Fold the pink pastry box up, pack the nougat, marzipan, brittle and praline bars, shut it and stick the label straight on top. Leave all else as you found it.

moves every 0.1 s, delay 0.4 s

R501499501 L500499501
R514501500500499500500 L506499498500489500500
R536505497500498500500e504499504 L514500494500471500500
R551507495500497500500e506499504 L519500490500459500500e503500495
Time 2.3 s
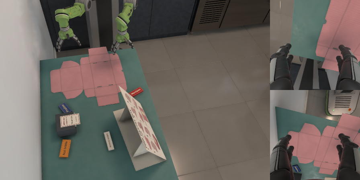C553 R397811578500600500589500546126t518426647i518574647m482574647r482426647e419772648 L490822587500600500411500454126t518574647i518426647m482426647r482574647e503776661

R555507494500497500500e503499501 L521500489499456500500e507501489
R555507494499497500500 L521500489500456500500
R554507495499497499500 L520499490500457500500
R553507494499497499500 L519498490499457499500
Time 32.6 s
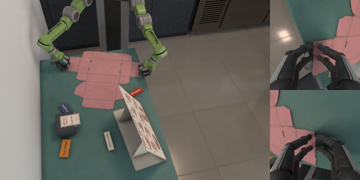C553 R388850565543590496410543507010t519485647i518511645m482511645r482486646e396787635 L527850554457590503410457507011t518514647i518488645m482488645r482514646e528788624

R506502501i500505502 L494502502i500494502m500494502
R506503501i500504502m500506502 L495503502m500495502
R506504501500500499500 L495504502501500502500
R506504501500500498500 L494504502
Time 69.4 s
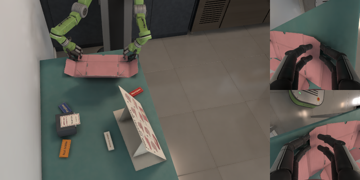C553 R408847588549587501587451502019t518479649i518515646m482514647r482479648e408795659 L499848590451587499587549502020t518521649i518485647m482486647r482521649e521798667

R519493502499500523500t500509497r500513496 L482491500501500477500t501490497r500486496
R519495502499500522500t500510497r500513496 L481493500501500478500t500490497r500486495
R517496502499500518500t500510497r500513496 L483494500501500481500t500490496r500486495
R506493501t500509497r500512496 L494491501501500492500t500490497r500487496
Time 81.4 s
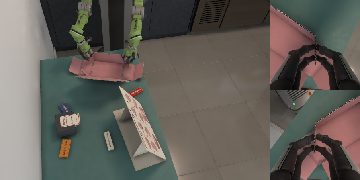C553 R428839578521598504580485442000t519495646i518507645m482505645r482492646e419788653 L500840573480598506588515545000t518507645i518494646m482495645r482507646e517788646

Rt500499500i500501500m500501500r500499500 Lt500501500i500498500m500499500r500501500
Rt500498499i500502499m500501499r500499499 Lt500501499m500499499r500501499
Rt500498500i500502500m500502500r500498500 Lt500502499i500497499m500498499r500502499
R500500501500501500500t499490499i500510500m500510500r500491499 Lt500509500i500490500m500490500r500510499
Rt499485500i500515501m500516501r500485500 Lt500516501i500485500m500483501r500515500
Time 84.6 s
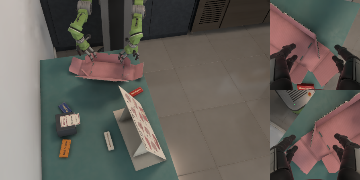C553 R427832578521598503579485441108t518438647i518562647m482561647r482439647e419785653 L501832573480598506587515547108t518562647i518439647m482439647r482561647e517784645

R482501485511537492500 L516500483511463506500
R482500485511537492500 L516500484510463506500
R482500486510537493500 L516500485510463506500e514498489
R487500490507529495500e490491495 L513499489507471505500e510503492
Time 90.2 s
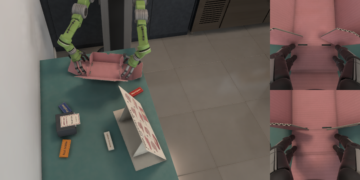C553 R421848565542591496491500400108t518438647i518561646m482562647r482437646e411785643 L499847559449586504509500600109t519563646i518438646m482438646r482562646e523785633

R491473502r500496499 L492465500503500532500
R489476502500500500500r500495499 L483470495505500532500
R488480501500500501500 L478480489507499527500
R489485501500500501500 L477491486507499516500
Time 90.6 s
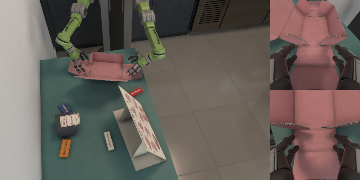C553 R419843565543590496491500400108t518438647i518561646m482562646r482443648e410784643 L505836558420560507508500600109t519562646i518438646m482438646r482562646e534783628

R490489501500500502500 L477499486506499508500
R491490502500500502500 L477501487505499506500
R493492502500500502500 L483501492503499504500
R497496502
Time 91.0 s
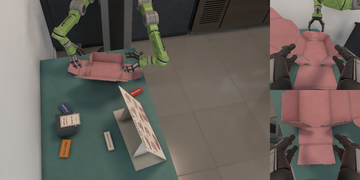C553 R415833566543590496491500400108t518438647i518561646m482562646r482439647e409779643 L498824555403522510509494599109t519562646i518438646m482438646r482562646e539777617

hold
hold
hold
L499499502
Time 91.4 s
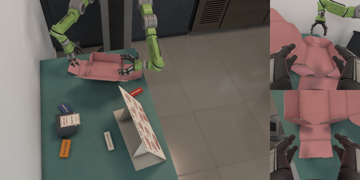C553 R411830566540591496491499400108t518438647i518561646m482562646r482438647e408777643 L490824550402514510509488599109t519562646i518438646m482438646r482562646e536777609

R499500502t500505500i500495501m500495501r500503500 L497502502500499500500t500496500i500505500m500505500r500495500
R497500503t500511500i500490501m500489501r500508500 L492510502500495500500t500490500i500510500m500510500r500490500e493530519
R496500505t500512500i500487500m500487500r500511500 L490514503501492500500t500488500i500513500m500513500r500487500e490540528
R495500506t500509500i500489500m500488500r500511500 L493509505i500513500m500513500r500487500
R494500505500499501500t500505500i500489500m500489500r500511500 L497501506502498500500t500495500i500513500m500498500r500487500
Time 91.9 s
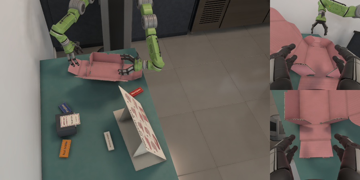C553 R411830566540591496491500400108t518438647i518561646m482562646r482438647e408776643 L490824550402514510508488599109t519562646i518438646m482438646r482562646e536777609

R495501505t500503500i500488500m500488500r500511500 L500498510504501500500t500496500i500513500r500487500
R495501505t500505500i500488500m500488500r500511500 L501498514504503500500t500495500i500512500m500494500r500488500
R495501505500500501500t500507500i500495500m500495500r500511500 L502499518503503501500t500493500i500512500r500488500
R495500505t500509500i500495500m500495500r500505500 L502500521502503501500t500491500i500512500r500488500
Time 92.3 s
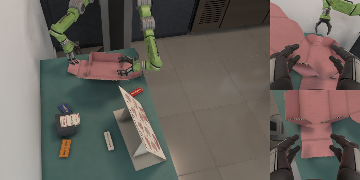C553 R410830568540591496491499400084t518450647i518550647m482550647r482448647e407776644 L487829550401514503501488599085t519551646i518450646m482449646r482550646e534788617

R495500505t500508500r500504500 L502503521501503501500t500491500i500512500r500488500
R495500505t500504500 L501505518499503500500t500488500i500512500r500488500
R495500505500500501500t500501500m500499500r500501500 L500507511494503500500t500489500i500512500r500488500
R495500505t500505500i500492499m500492499r500509499 L500507505488502501500t500489500i500510500r500490500
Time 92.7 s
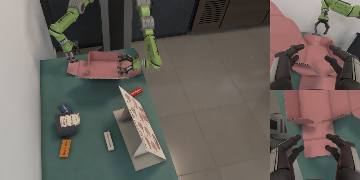C553 R408830569539592497492500400066t518455647i518538647m482537647r482461647e407777645 L487828555401515506503483599065t519545646i518464646m482444646r482536646e533791622

R495501505t500503500i500500499m500499500r500501500 L500506502485500501500t500489500i500505500r500495500
R495501505i500501500m500501500 L500505501486500501500t500489500i500504500r500496500
R494500506500499501500 L499504501492500501500i500501500m500502500r500499500
R495500505r500498500 L499501500497500500500t500496499i500511497m500514501r500489497
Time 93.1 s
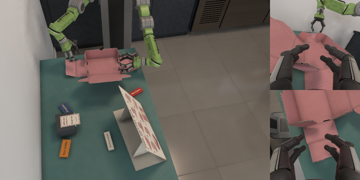C553 R405831571538592496492500400057t518462647i518535647m482535647r482464647e406777647 L488830561401515509507487599038t519532646i518478646m482444646r482522646e533794626

R497500503 L499500500t500499500i500501500m500504500r500499500
L500499499t500497500m500507500
L500499499t500497501m500508500
Lm500512500
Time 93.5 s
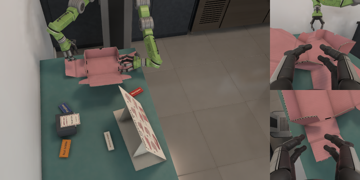C553 R403831573538593497492500400053t518465647i518534647m482534647r482466647e406777648 L488833561401514506507506600019t519519646i518484646m482445646r482516646e533797628

L499500500m500512500
L499500500m500512500
L499500500499500500500m500512500
L499500499t500497499i500503499m500504499r500497499
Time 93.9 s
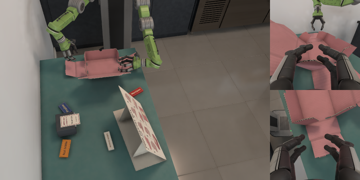C553 R402831574537593497493500400053t518465647i518535647m482535647r482465647e406777648 L488833560401514506507506600014t519516646i518486646m482454647r482514646e533796627

Lt500489496i500515494m500514497r500485494
L500499500t500482491i500525487m500523492r500474487
L500499500499500501500t500484492i500523488m500524493r500476488
L499500500t500507503i500490504m500493503r500512505
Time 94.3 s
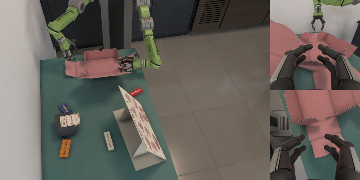C553 R402831574537593497493500400053t518465647i518535647m482535647r482465647e406777648 L488833560401514506507507599013t519515647i518486646m482466647r482515646e533796626

Lt500509503i500489504m500502505
L500499501t500509503i500489504m500504505
Lm500508502
Lm500507500
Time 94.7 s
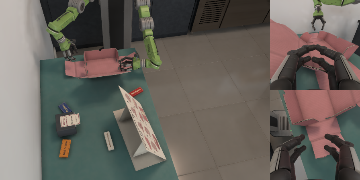C553 R402831574537593497493500400053t518465647i518535647m482535647r482465647e406777648 L487833559401514506507508599000t519506643i518496642m482483642r482495637e533795625

Lt500499500i500500501
Lt500499500m500504499
Lm500503499
hold
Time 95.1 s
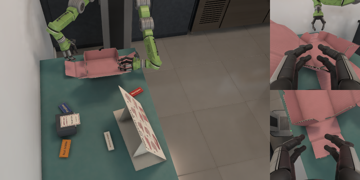C553 R402831574537593497493500400053t518465647i518535647m482535647r482465647e406777648 L487833559401514506507508599014t519515647i518485646m482483648r482514646e533795624

R501500500t500496500i500504500m500504500r500496500 L500496503t500504500i500496500m500498499r500504500
R501500498500499500500t500490500i500510500m500510500r500490500 L500488506t500509500i500491499m500490499r500509500
R501500497500497501500t500485500i500515500m500515500r500485500 L501480509500499499500t500514500i500486499m500483499r500514500
R502501497500496501500t500483500i500518500m500518500r500482500 L502478512501498498500t500517500i500482500m500480500r500518500
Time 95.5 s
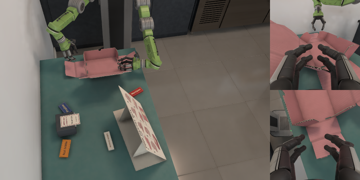C553 R402831574537593497493500400053t518465647i518535647m482535647r482465647e406777648 L487833559401514506507508599014t519515647i518485647m482486648r482515647e533795625

R502501497500497501500t500482500i500519500m500519500r500481500 L503481515501497496500t500518500i500481500m500480500r500519500
R502501496500497501500 L505487516502494494500t500518500i500481500m500481500r500519500
R502501496499497501500r500492499 L506492516503492492500t500518500i500481500m500481500r500519500
R502501496499497501500 L507495516503492491500t500518500i500481500m500481500r500519500
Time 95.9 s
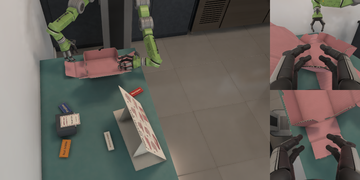C553 R403832573537593498495500400070t518456647i518543647m482543647r482457647e406777647 L488829561401515506507508599029t519523647i518478646m482479646r482522647e532797629

R501501496500497501500 L507497516503492491500t500517500i500482500m500482500r500518500
R501501496500497501500 L506498515504492490500
R502501496500497501500 L506498514504492490500
R502501496499497501500 L507499513503493489500
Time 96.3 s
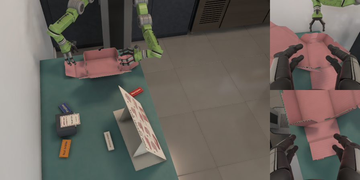C553 R403833571536593500500500400106t518439647i518561647m482561647r482439647e406777644 L490823567403524497498505600074t519545647i518456647m482456647r482544647e530801643

R502501496499496501500 L507500512503494489500
R502501496 L506500511503496488500
R502501496500497501500 L506501510503497488500
R501501496500496501500 L506502509503499487500
